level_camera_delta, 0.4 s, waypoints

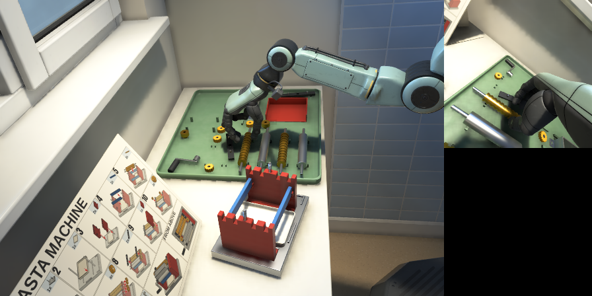R -5 659 960, 5 100 0, -98 5 18, 29, tips 19 32 149, 31 80 150, 8 81 149, -13 49 79. Base. Camera 720, -7 59 81, 99 11 0

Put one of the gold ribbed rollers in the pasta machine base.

R501531504501501506493t500505500i500494500m500496501r500500499
